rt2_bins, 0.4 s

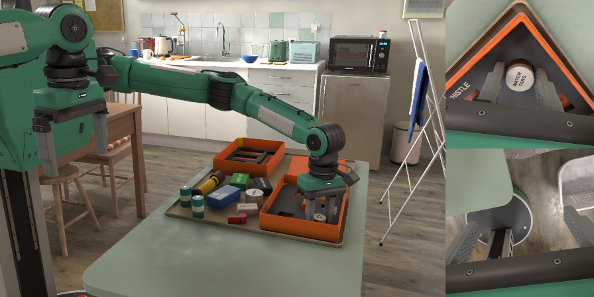R 431 -256 291, 0 0 -100, 0 -100 0, 110. L 784 156 38, 0 1 -100, -76 -65 0, 39. Base. Camera 895 -741 510, -36 88 -31, 93 38 0

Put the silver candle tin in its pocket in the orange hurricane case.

0 128 128 128 128 128 128 0 119 132 154 128 128 128 164 128 128 128
